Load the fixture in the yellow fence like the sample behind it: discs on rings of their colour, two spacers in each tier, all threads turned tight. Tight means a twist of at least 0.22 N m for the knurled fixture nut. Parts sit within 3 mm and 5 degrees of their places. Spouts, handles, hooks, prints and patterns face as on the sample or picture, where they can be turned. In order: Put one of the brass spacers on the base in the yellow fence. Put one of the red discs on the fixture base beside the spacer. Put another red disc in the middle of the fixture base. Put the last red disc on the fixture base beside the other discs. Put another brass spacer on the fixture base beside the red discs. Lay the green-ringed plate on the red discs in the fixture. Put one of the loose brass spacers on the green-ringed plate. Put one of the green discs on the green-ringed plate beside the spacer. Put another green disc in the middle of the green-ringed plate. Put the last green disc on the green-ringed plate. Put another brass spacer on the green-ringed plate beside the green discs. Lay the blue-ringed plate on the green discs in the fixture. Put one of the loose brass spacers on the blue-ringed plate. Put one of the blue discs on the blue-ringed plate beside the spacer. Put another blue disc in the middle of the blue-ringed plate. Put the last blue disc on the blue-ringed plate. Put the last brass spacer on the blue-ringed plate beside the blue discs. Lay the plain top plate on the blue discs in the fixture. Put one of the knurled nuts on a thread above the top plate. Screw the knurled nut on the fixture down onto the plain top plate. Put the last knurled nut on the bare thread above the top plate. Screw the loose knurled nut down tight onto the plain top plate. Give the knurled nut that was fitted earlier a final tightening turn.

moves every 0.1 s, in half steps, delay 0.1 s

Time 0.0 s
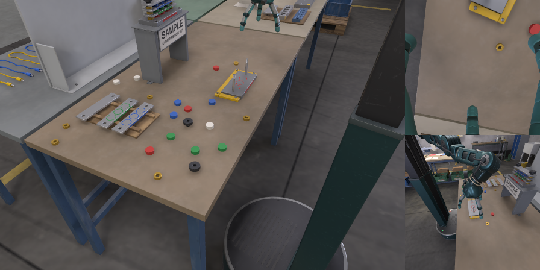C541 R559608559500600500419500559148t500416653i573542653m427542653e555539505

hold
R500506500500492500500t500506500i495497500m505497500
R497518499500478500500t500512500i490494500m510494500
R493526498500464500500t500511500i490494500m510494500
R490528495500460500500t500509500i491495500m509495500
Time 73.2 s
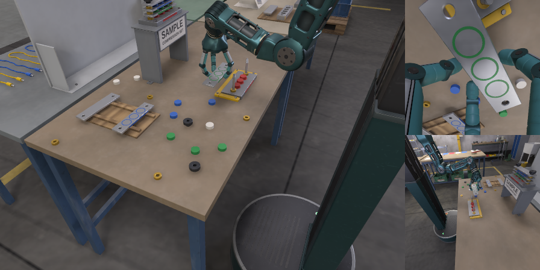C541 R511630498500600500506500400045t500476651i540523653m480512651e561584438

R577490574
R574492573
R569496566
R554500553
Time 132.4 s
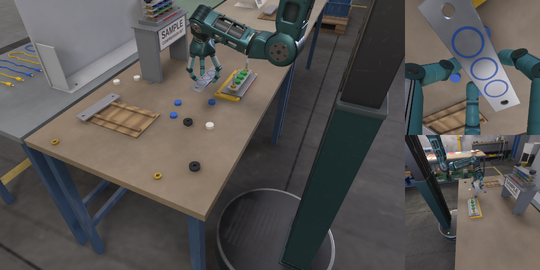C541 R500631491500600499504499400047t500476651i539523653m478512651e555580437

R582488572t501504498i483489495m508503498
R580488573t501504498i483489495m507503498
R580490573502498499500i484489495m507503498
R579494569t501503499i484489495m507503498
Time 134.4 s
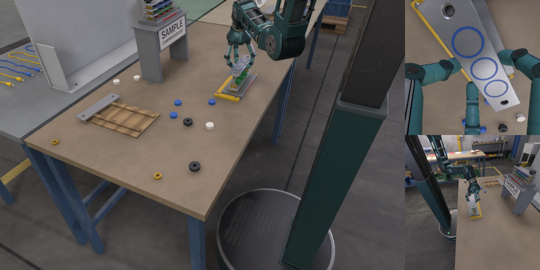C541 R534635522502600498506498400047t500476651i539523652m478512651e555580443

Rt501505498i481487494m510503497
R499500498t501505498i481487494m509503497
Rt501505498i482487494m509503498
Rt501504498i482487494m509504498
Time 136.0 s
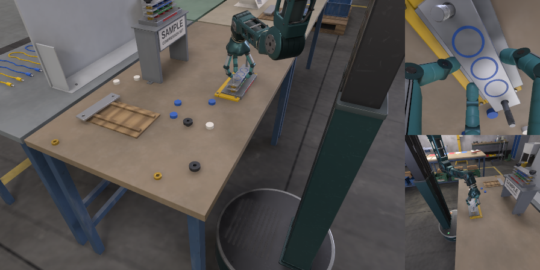C541 R534645522502600498506498400053t500472651i542524653m476514651e555580444

Rt500479501i511506500m481511501
R500500500i507504500m487508501
Rt500494500i502501500
R498496501t500499500i499499500
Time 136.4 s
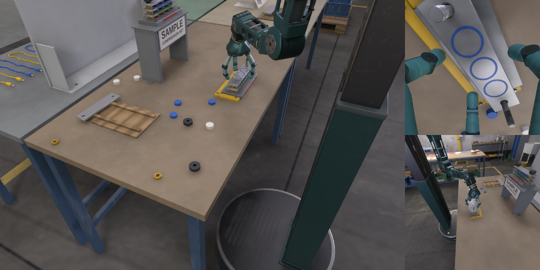C541 R534646522502600498506498400088t500451652i551530653m458524652e555580443

R496482500503500503500i497498500
R484470497506500504500t500504500m503498500
R456474486503498503500t500509500i493496500m508495500
R428484478500496500500t500512500i490494500m510494500
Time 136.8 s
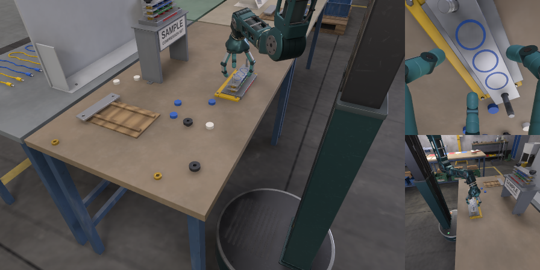C541 R532642522500600500506500400084t500453652i549528653m459524653e556580442

R405494469500494500500t500512500i490494500m511494500
R394498463500494500500t500512500i490494500m511494500
R395498454500494500500t500512500i489494500m511494500
R397498447500494500500t500505500i489494500m506496500
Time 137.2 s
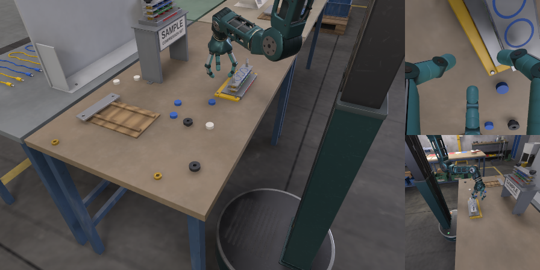C541 R512640515500600500510500401056t500468653i537522653m471517653e553580443

R402500438498494501500t500505500i489494500m505497500
R407500434498494501500t500503500i489494500m504498500
R411500428499494503500t500504499i497498499m505497498
R416502423498494501500t500501500i499500500m501499500
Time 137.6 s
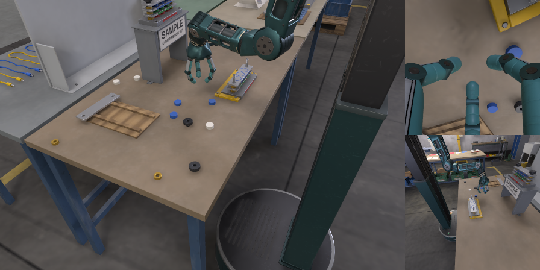C541 R492640502501600500515500401036t500475652i525514653m478513653e547579444

R419502419500494500500i499499500m501500500
R425502413500494500500t500504499i492495498m506497498
R432504408498494501500t500501500i497498500m499500500
R437504404498494501500i498499500m499501500
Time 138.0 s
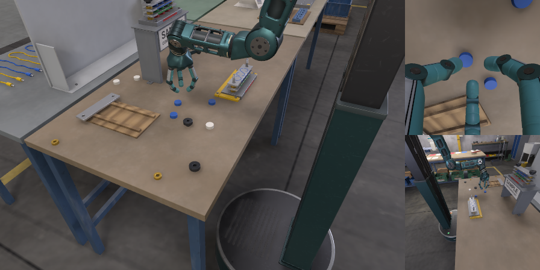C541 R476641485501600501519501402029t500477652i521512652m482511651e541578442

R442504400498494501500t500498501m497502501
R449504397498494501500
R456504395498494501500
R462504392498494501500
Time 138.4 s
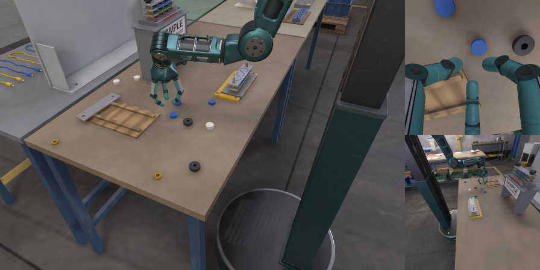C541 R464642464500600500523500403032t500476653i521512652m479512652e534577438

R470504390500494500500
R475504388500494500500
R482506387498494501500
R488506387498496501500
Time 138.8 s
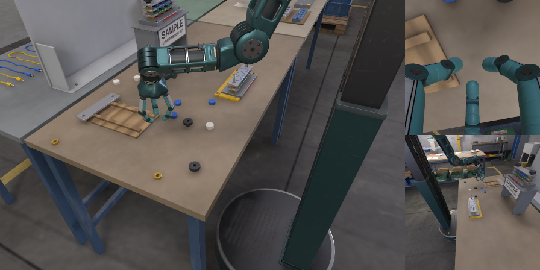C541 R458642441500600501527501404032t500476653i521512652m479512652e528575432

R496506386498496501500
R502506386498494501500
R509508386497494499500
R516508387499494498500
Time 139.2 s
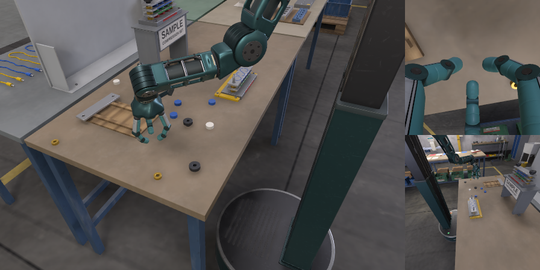C541 R458644418500600501531501405032t500476653i521512652m479512652e525573423

R520510392500494500500
R521512402
R521512426497496499500
R516510451
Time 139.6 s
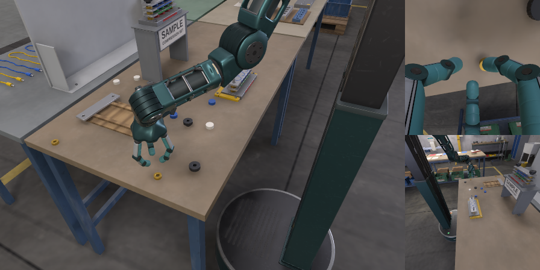C541 R462646396500600501534501406032t500476653i521512652m479512652e522569413

R507508478
hold
R501500502
hold
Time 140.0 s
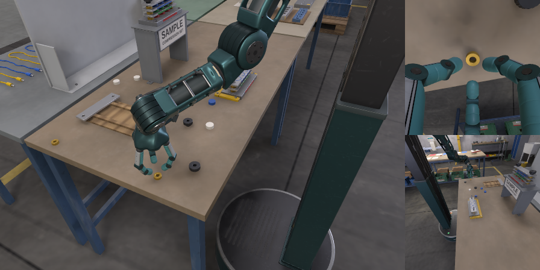C541 R463647392500600500535500406032t500476653i521512652m479512652e521568410

hold
R500512500
R500524500
R500534500
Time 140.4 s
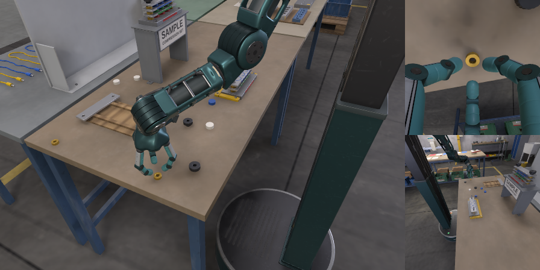C541 R464649392500600500535500406032t500476653i521512652m479512652e521568410

R500538500t500503500i498499500m502499500
R500534500t500506500i496498500m504498500
R500522500
R500510500t500506500i496498500m504498500
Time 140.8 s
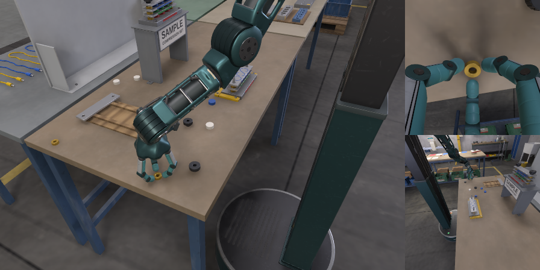C541 R464656392501600500535500406026t500480653i519511652m481511652e517565407

Rt500505500i496498500m504498500
Rt500501500i496498500m501499500
Rt500503498i497498498m503498498
R500500500500500500500t500506497i493496496m507496496
R501484502
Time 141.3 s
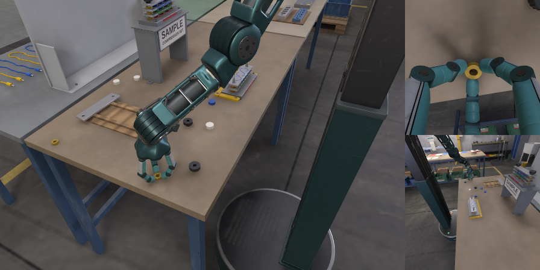C541 R463656392500600500535500406021t500482653i516509653m483510653e516564406

R502464506
R516454526500502500500
R530454551500504500500
R544460578500508500500
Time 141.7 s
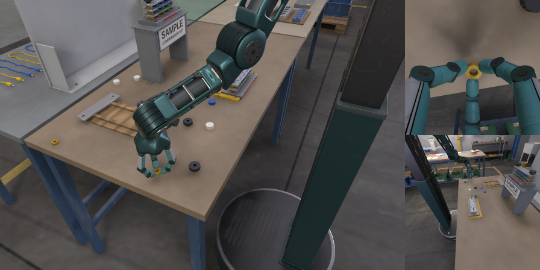C541 R464651393500600500534500406020t500484652i516509652m483510652e522569411

R551462590500508500500
R556468599500510500500
R557472602502510499500
R559476602502510499500
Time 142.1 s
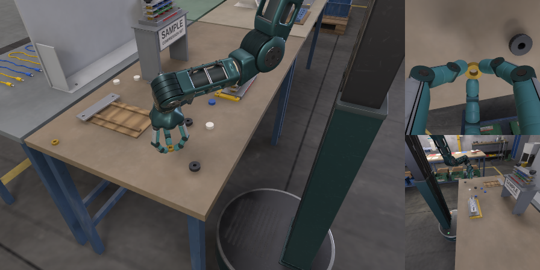C541 R474643411500600499529499404020t500484652i516509652m483510652e538577424

R558476600502508499500
R557478601500510500500
R557480602500510500500
R557482602502510499500
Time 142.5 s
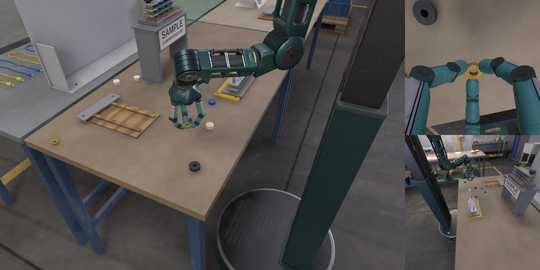C541 R486638431500600499522499403020t500484652i516509652m483510652e553580433

R557482601502508499500
R557482601502508499500
R557482601502510499500
R557484601502510499500
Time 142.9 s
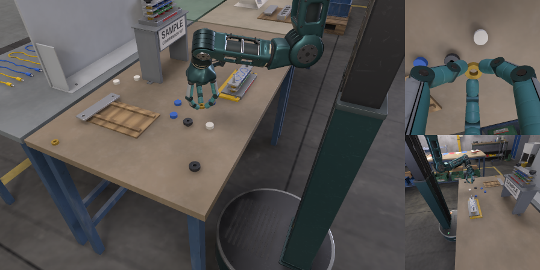C541 R498634452500600499516499401020t500484652i516509652m483510652e567580434

R557484601503510501500
R557484601503508501500
R557486601502508499500
R555486603502510499500
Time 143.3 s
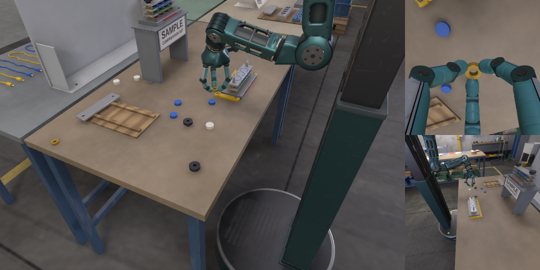C541 R510630473500600499509499400020t500484652i516509652m483510652e571579428

R556486605502510499500
R556486605502510499500
R556488605502508499500
R556488605502508499500
